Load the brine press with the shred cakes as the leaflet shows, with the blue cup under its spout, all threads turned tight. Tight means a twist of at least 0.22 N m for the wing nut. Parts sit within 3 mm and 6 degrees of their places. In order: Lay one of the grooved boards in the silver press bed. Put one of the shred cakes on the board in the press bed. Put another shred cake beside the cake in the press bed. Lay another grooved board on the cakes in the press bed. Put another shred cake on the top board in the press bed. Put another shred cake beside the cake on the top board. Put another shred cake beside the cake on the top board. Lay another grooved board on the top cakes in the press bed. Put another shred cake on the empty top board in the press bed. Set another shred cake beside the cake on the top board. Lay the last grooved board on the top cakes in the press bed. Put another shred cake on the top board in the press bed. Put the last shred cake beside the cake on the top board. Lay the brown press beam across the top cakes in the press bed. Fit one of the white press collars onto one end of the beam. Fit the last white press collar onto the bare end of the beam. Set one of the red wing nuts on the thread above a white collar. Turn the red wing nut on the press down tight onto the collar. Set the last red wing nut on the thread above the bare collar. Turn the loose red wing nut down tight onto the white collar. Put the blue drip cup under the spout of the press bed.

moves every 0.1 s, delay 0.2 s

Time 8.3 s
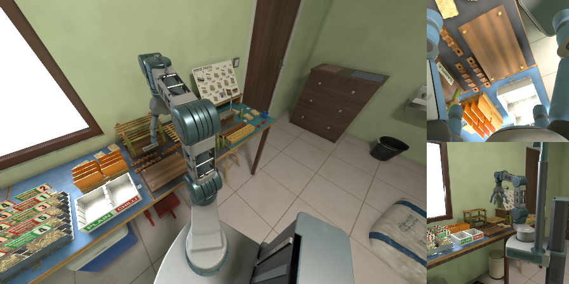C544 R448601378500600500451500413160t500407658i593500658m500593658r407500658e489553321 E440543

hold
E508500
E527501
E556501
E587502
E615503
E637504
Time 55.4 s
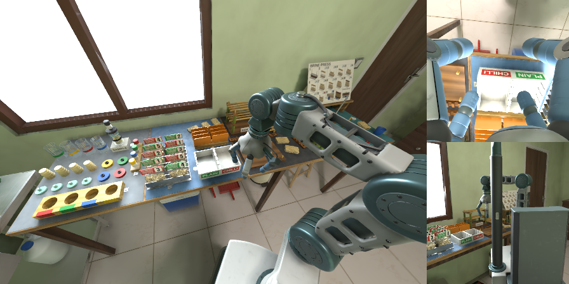C546 R534615331500600499409500541087t500447657i553500658m500553657r447500657e574552276 E525545

B563506582
B563506579
B561506576
B558505573
B555505566
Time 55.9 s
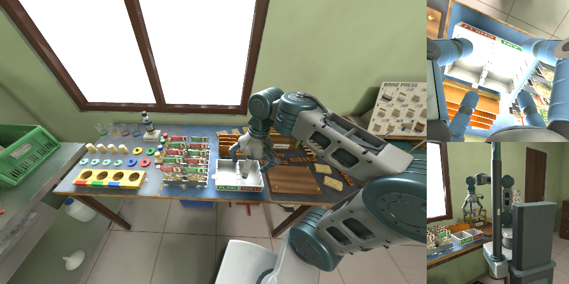C546 R534615331500600499409500541087t500447657i553500658m500553657r447500657e573552272 E525545

B551504561
B546504554
B539503546
R500499499 B532503536
B524502526
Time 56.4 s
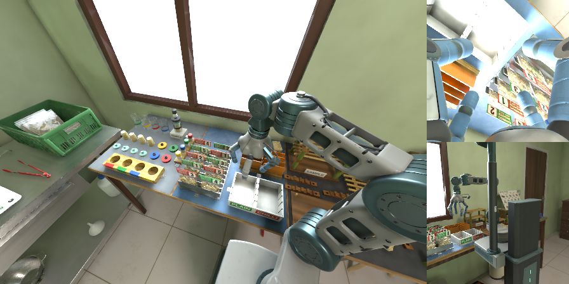C546 R534615331500600499409500541087t500447657i553500658m500553657r447500657e574552274 E525545

B516502516
R501500499 B507502507
hold
hold
hold
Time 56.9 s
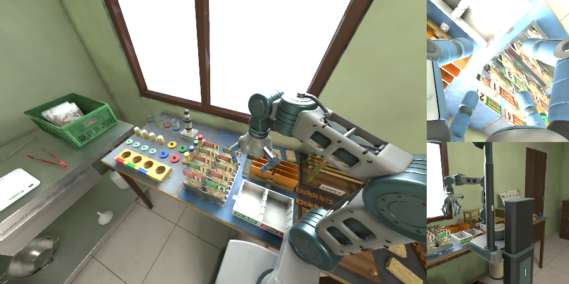C546 R534615331500600499409500541087t500447657i553500658m500553657r447500657e574552271 E525545

hold
hold
hold
hold
hold
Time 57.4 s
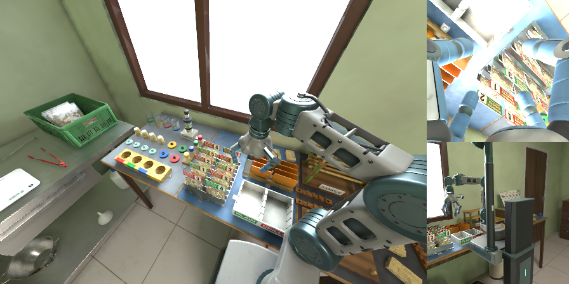C546 R534615331500600499409500541087t500447657i553500658m500553657r447500657e574552272 E525545

hold
R507503506500506500500 B500500500
R515508514500514500500
R525513524500523500500
R533517532500530500500
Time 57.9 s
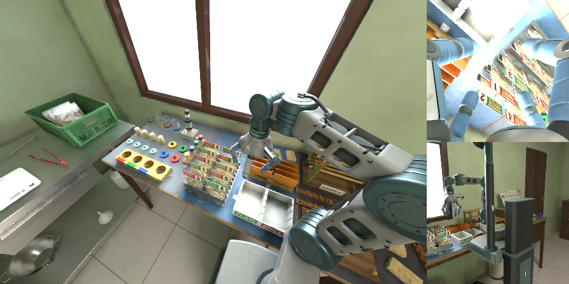C546 R536616333500600499412500547087t500447657i553500658m500553657r447500657e574552273 E525545

R537519536500534500500
R539520537500535499500
R539520537501536499500
R539520537501536499500
R539520538501536499500
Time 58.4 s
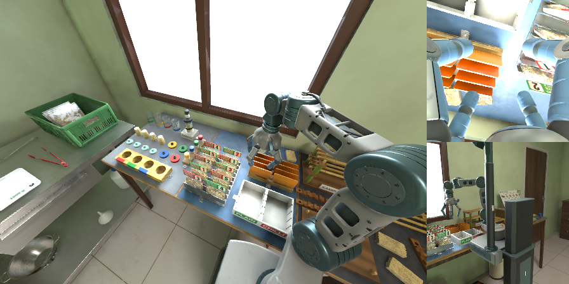C546 R554625351500600498452501588087t500447657i553500658m500553657r447500657e573553284 E525545

R539521538501536499500
R539521538501536499500
R539520538501536499500
R538520538501536499500
R538521538501535499500
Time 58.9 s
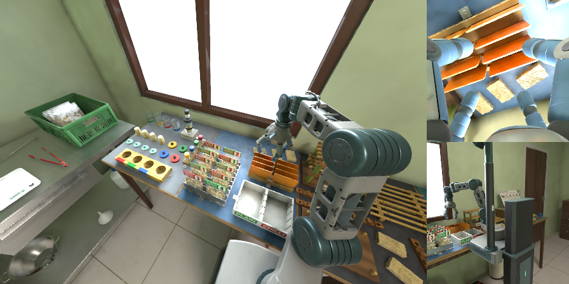C546 R575636371500600498517502599087t500447657i553500658m500553657r447500657e575560303 E525545

R537525536501534499500
R534530534501532499500
R527537527501526499500
R519541519501518499500
R510535511501510500500
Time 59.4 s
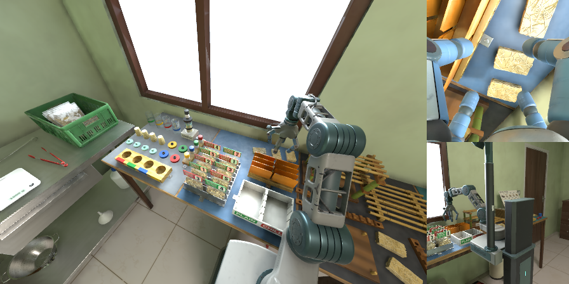C546 R594650390500600498571502570087t500447657i553500658m500553657r447500657e581574322 E525545

R503524505
R499512502
R499504500501500499500
hold
hold
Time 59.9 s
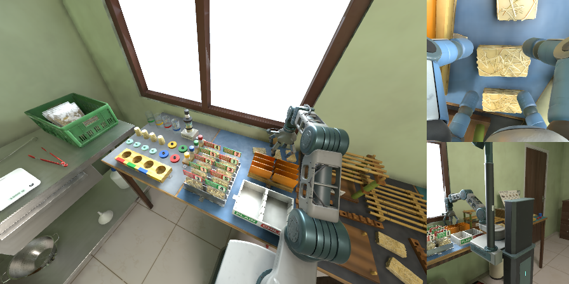C546 R598664394500600499580501560087t500447657i553500658m500553657r447500657e583579327 E525545

R501506502
R502513505
R502518505
R501519503500501500500
R500517500
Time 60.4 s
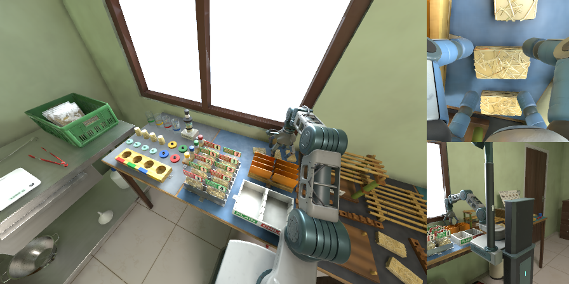C546 R599667395500600499580501560087t500447657i553500658m500553657r447500657e583582328 E525545

R500514500
hold
R500502500
hold
hold
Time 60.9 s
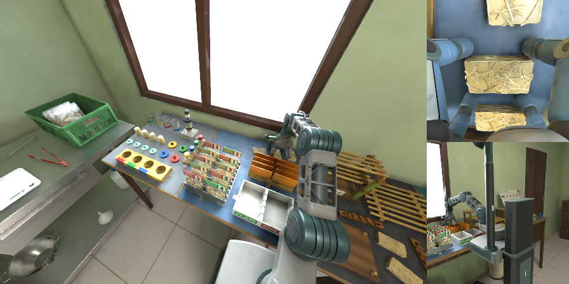C546 R599674395500600499580501560087t500447657i553500658m500553657r447500657e583584330 E525545

R500500500t500511500i489500500m500489500r511500500
Rt500503500i495500500m500495500r505500500
Rt500503500
Rt500505500i495500500m500495500r505500500
Rt500505500i493500499m500493499r507500499
Rt500508498i487500497m500487497r513500497
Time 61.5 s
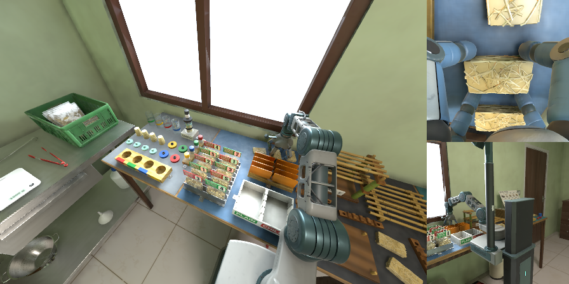C546 R599674395500600499580501560075t500453657i547500658m500547658r453500658e583584330 E525545

Rt500511497i482500495m500482495r518500495
hold
R500494500t500509499i486500497
R500484500i491500498m500491498r509500498
R499470498500499500500t500504500i495500500m500495500r505500500
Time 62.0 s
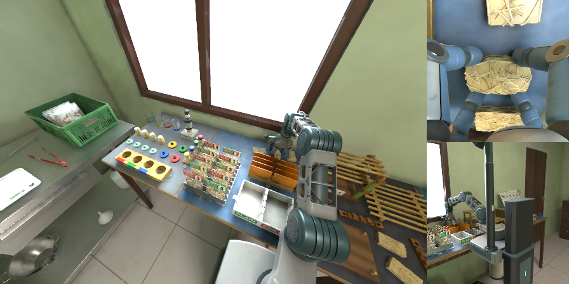C546 R599674395500600499580501560055t500461656i536500656m500536655r464500655e583584330 E525545

R498456494500498500500t500503500i497500500m500497500r503500500e500483486
R495449485500496500500t500502500i497500500m500497500r503500500
R492450473500494500500t500502500i497500500m500497500r503500500
R487456463500491501500t500502500i497500500m500498500r502500500
R485463455499489501500i497500499
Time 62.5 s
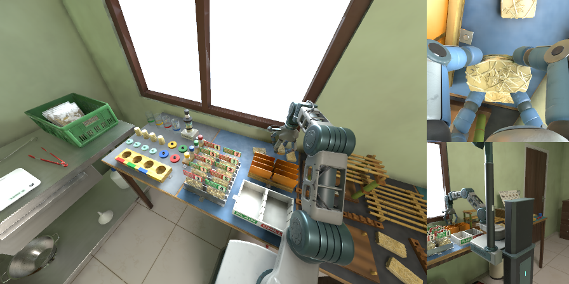C546 R597652389500600500577500564059t500460657i539500658m500539657r461500657e582572320 E525545

R485469450499488500500i497500499m500497499r503500499
R483471449499487500500t500502499m500497499r503500499
R482472448499487501500i497500499
R483472448498487501500r503500499
R483473448498487500500m500497499
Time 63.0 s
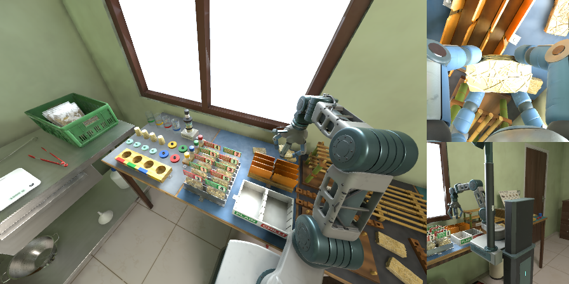C546 R589634363500600501561499580063t500459658i541500658m500541658r459500658e579556293 E525545

R483473448499487500500
R483473449499488501500
R484473450499488501500
R486478458498489500500t500502500e505502460
R489484470498492500500
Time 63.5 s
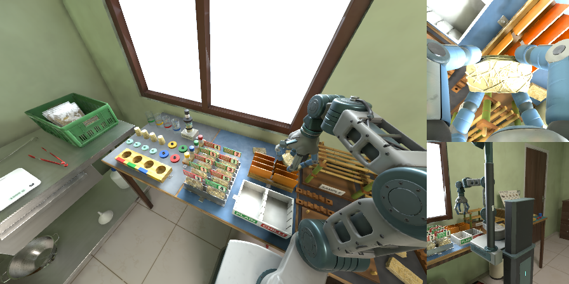C546 R580620336500600501541499591063t500459657i542500658m500542658r459500658e578552264 E525545

R494491483
R498496493499498501500
hold
hold
hold
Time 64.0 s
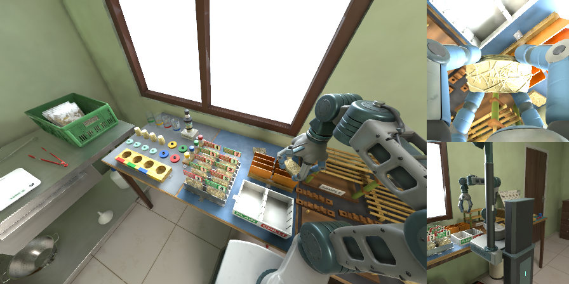C546 R577615327500600500533500594064t500458658i542500658m500542658r459500658e580553255 E525545

hold
hold
R499500500
hold
hold
hold
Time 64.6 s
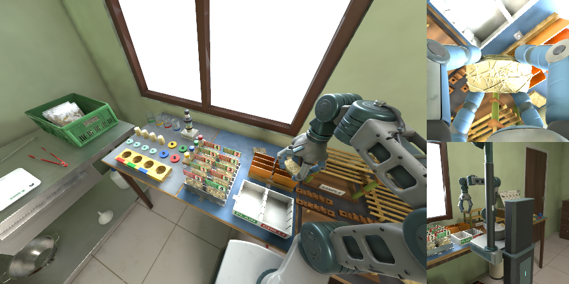C546 R577615327500600499533501594064t500459658i542500658m500542658r459500658e579553256 E525545

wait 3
B495500494
B487500485
B478501474
R500499498 B470501465
R501499499 B462501457
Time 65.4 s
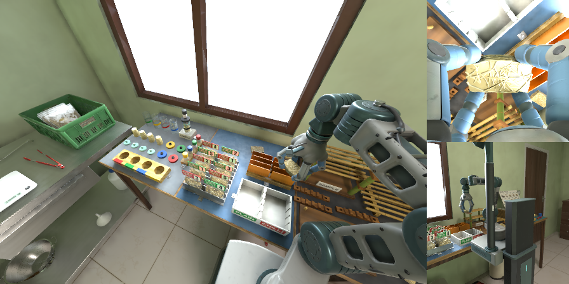C546 R577615327500600499533501594064t500459658i542500658m500542658r459500658e579553255 E525545

B455502448
R500499498 B448503439
B443503433
B440504430
B437504425
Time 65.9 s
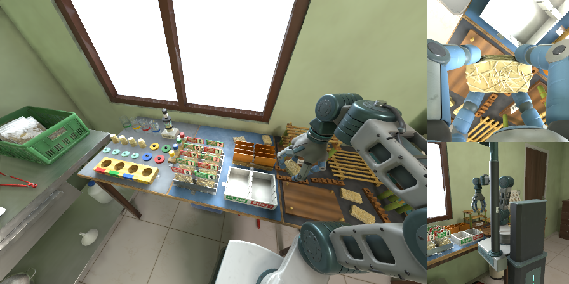C546 R577615327499600499533501594064t500459658i542500658m500542658r459500658e579553255 E525545

R501500500500501500500 B435505423
B434505423
B435505424
B437504428
B441504432
